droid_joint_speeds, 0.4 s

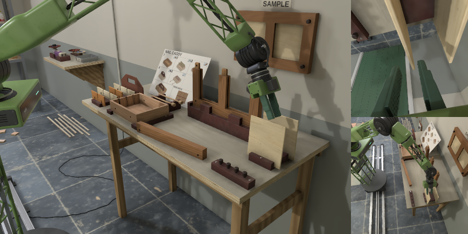R joints 11 57 80 -48 34 -90, 1035 -302 192, 19 -46 -87, 89 45 -4, 28. Torso joints 816. Base. Camera 512 -1160 609, 18 90 -39, 98 -21 -3

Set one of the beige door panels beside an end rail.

[0.00, 0.05, 0.00, -0.05, -0.03, 0.07, 0.73, 0.000, 0.000, 0.000, 0.000]
